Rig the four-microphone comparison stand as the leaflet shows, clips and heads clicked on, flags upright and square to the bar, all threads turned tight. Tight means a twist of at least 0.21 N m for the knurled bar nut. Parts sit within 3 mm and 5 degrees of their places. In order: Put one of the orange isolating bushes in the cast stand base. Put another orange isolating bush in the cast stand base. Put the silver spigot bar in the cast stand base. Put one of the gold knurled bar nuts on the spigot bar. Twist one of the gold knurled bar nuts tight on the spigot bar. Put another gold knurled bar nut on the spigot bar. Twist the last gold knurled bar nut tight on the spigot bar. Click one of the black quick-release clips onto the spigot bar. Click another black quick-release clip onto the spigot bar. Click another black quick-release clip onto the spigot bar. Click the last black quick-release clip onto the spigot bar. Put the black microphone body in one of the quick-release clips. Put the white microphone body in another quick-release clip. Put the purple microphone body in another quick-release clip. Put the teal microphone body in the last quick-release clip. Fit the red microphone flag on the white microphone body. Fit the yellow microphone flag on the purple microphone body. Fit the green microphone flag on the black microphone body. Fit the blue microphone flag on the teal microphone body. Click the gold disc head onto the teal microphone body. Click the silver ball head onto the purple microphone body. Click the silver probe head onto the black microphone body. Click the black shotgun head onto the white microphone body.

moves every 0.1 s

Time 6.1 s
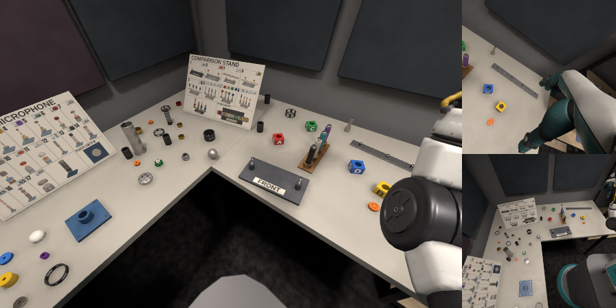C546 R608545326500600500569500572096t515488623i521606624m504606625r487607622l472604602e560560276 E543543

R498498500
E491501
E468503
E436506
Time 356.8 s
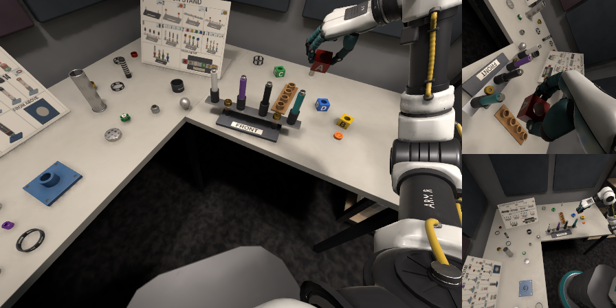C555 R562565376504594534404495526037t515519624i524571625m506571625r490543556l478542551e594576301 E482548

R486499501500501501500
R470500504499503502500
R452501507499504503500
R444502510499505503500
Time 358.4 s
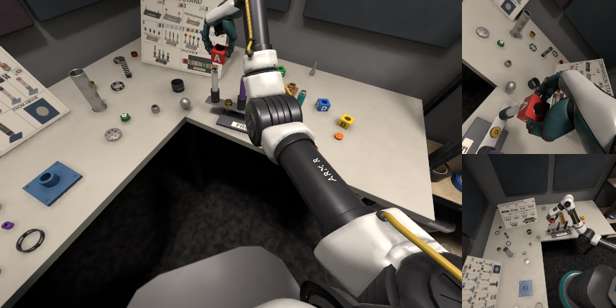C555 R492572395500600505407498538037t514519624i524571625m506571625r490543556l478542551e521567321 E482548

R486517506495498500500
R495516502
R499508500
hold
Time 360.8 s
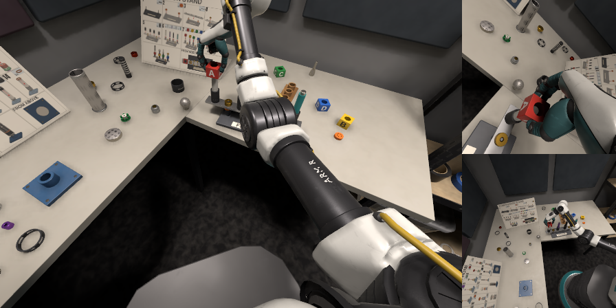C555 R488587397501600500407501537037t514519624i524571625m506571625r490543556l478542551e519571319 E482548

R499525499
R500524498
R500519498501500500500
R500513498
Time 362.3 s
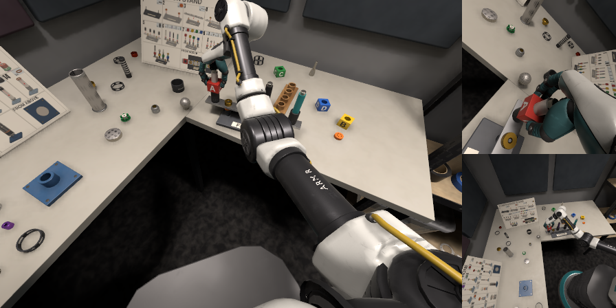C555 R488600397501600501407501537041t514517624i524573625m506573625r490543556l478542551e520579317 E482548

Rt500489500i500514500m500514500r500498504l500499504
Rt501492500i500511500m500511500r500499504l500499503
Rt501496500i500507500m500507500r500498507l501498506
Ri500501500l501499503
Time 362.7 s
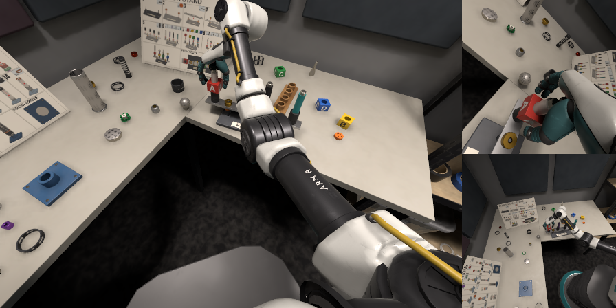C555 R488600397501600501407501537061t515509624i524585625m506585625r490541560l478540555e520579317 E482548

Rr500500504l500500503
Rr500500502l500500502
Rr500500502l501499502
R500496498l501499502
R500486498r500500502
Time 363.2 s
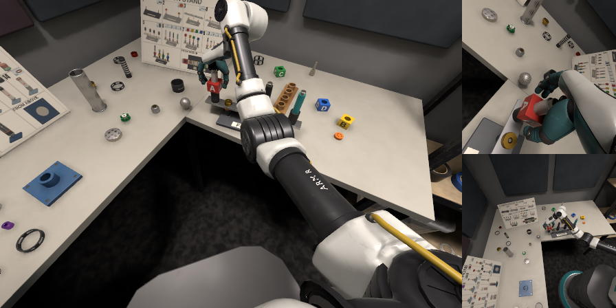C555 R488600397501600501407501537061t515509624i524584625m506585625r490541565l479539559e520579317 E482548

R499474498
R499464499
R499462498
R499460499
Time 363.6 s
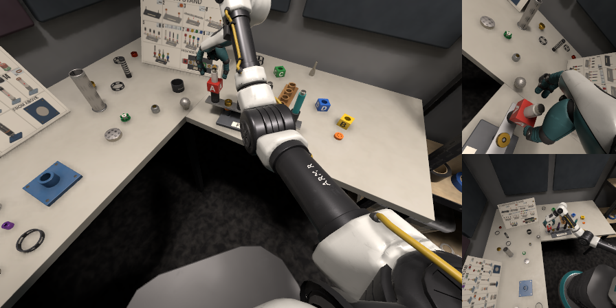C555 R488589397501600501407501537061t515509624i524584625m506585625r490541566l479539559e519573319 E482548

R502461498500501500500
R515468497500507500500
R532478495500514500500
R544489494500519500500
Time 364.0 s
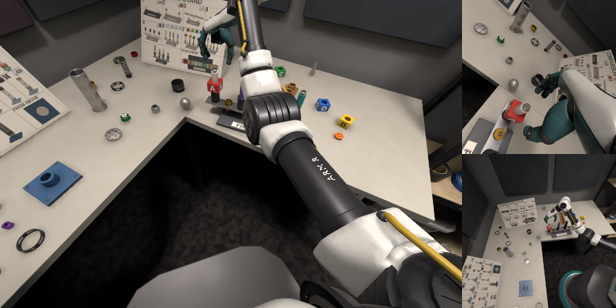C555 R493577396501600501410501544061t515509624i524584625m506585625r490541566l479539559e522569321 E482548

R548494494500521500500
R549498494500521500500
R548498494500521500500
R548499494499521500500
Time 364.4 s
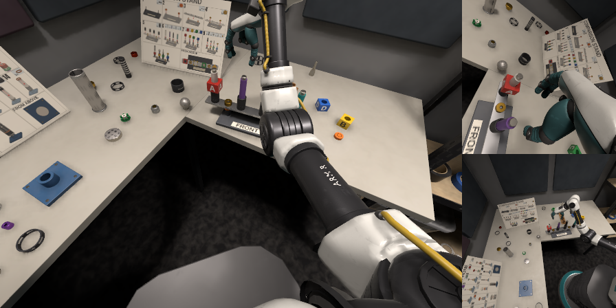C555 R512576395501600501426500567061t515509624i524584625m506585625r490541566l479539559e532578320 E482548

R548498494499521500500
R548498494500521499500
R548498494500521499500
R548498494500521500500
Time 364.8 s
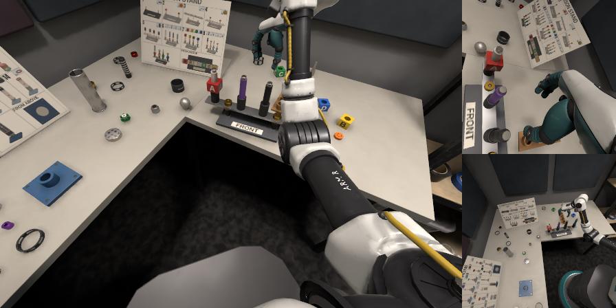C555 R530576393501600500448500585061t515509624i524584625m506585625r490541566l479539559e543584318 E482548

R549498494500521500500
R549498494500521500500
R548498495500521500500
R547498495500521500500
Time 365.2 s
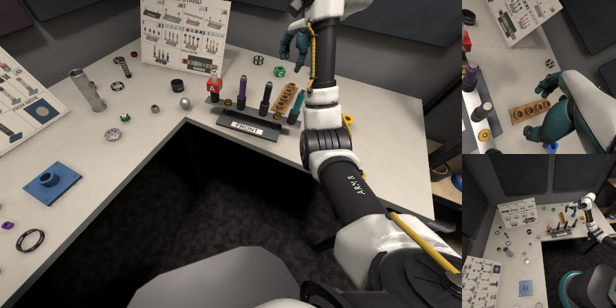C555 R549576391501600500473500596061t515509624i524584625m506585625r490541566l479539559e556586316 E482548

R547498494500521500500
R548498494500521500500
R549498494500521500500
R549498494500521500500
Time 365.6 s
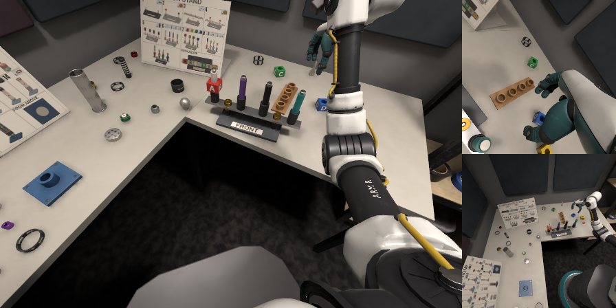C555 R568576389500600500501500600061t515509624i524584625m506585625r490541566l479539559e568586312 E482548

R548498494500521499500
R547498494500521499500
R547498494500521500500
R548498494500521500500
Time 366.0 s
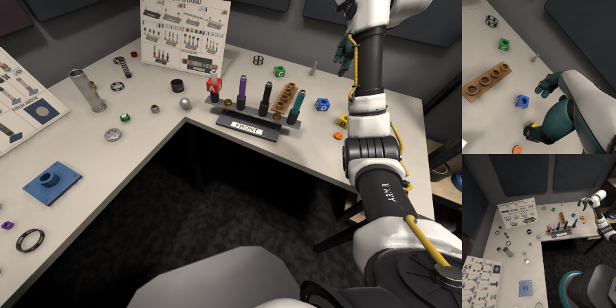C555 R586576388500600500529500596061t515509624i524584625m506585625r490541566l479539559e578584308 E482548

R549500494500522500500
R548506494501522499500
R547514494501521499500
R542527494500518499500
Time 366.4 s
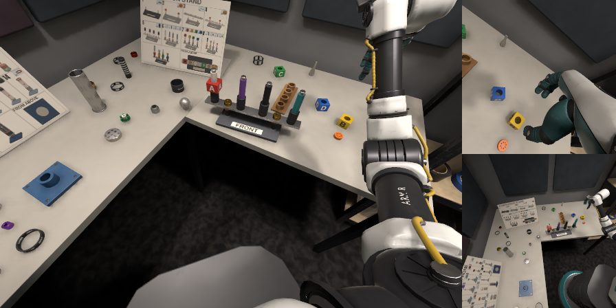C555 R605579386500600500555500584061t515509624i524584625m506585625r490541566l479539559e586582304 E482548

R535540495500515500500
R523551496500510500500
R512556498501506500500
R504558498
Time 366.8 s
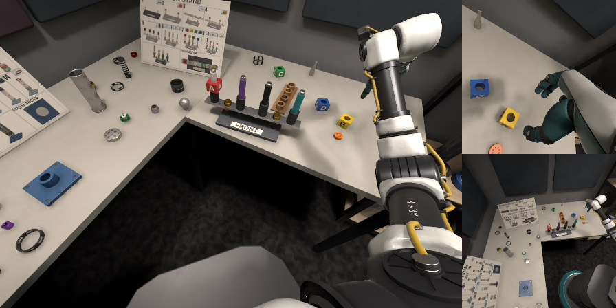C555 R615597385500600500567500574061t515509624i524584625m506585625r490541566l479539559e593587295 E482548

R500557498
R499547498
R499534499
R499517499
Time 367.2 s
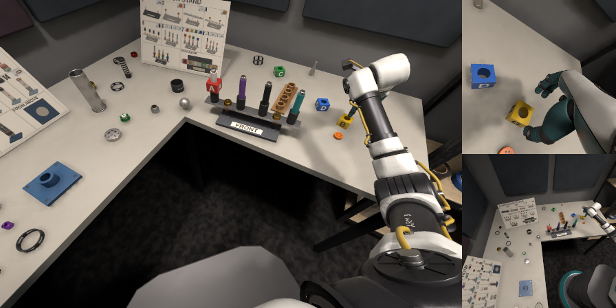C555 R616616385500600500567500574061t515509624i524584625m506585625r490541566l479539559e594594289 E482548

hold
hold
hold
hold
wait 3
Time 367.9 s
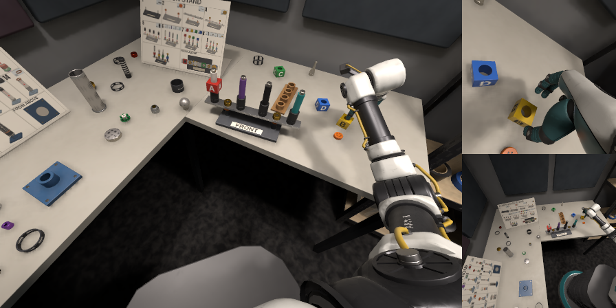C555 R616618385500600500567500574061t515509624i524584625m506585625r490541566l479539559e594594289 E482548

R498505500
R498513501
R498519500499500500500
R499518499
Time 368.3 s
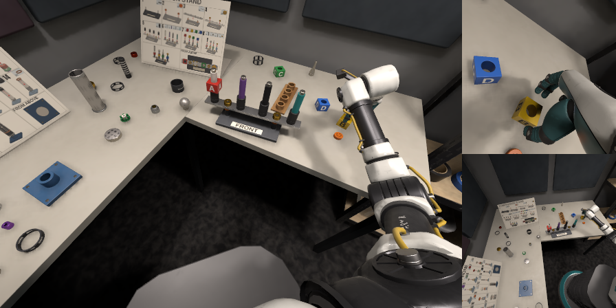C555 R615623385500600499567500574061t515509624i524584625m506585625r490541566l479539559e592596289 E482548

R499517499
R499514499
R499508499
R499502498
